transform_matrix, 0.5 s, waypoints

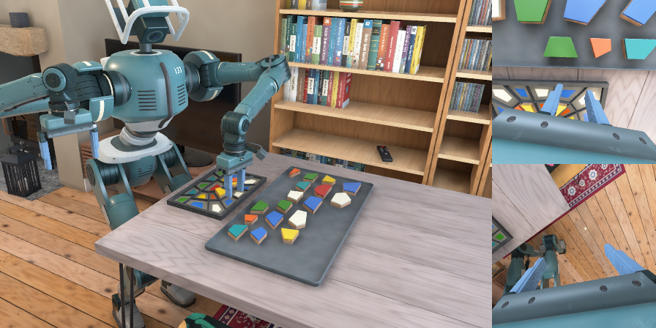R 260 -362 207, 0 0 -100, 0 -100 0, 110. L 450 29 65, 0 1 -100, 14 -99 -1, 43. Base. Camera 1280 -700 621, -67 63 -39, 67 74 2
right matrix: 1.000 -0.001 0.000 0.260 -0.001 -1.000 0.000 -0.362 0.000 0.000 -1.000 0.207; gripper: 0.110
left matrix: 0.990 0.142 -0.003 0.450 0.142 -0.990 0.006 0.029 -0.002 -0.007 -1.000 0.065; gripper: 0.043
base: 0.000 0.000 0.000

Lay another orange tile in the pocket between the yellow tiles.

right matrix: 1.000 -0.001 0.000 0.260 -0.001 -1.000 0.000 -0.362 0.000 0.000 -1.000 0.208
left matrix: 0.740 0.672 0.000 0.540 0.672 -0.740 0.005 0.007 0.003 -0.004 -1.000 0.056
